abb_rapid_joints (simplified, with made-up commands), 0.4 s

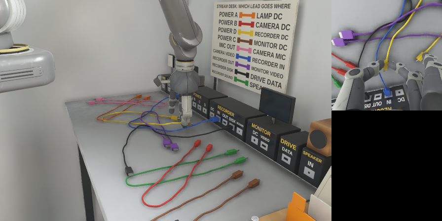R joints 33 46 16 109 -31 32 -64, 543 -169 903, 2 1 -100, 58 82 2, 7, tips 0 -18 174, 30 101 174, 0 12 175, -30 95 176. Torso joints 880. Base. Camera -112 -824 1267, 62 71 -34, 75 -66 0
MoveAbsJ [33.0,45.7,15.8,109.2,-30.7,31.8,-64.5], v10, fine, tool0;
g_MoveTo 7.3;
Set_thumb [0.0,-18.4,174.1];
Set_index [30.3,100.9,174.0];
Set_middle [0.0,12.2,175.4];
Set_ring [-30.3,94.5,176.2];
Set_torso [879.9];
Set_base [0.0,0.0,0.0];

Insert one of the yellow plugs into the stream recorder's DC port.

MoveAbsJ [34.1,46.8,20.4,101.9,-36.4,40.9,-81.1], v150, fine, tool0;
g_MoveTo 0.0;
Set_thumb [0.0,-5.0,168.8];
Set_index [30.3,98.9,175.0];
Set_middle [0.0,-7.8,166.4];
Set_ring [-30.3,94.7,176.2];
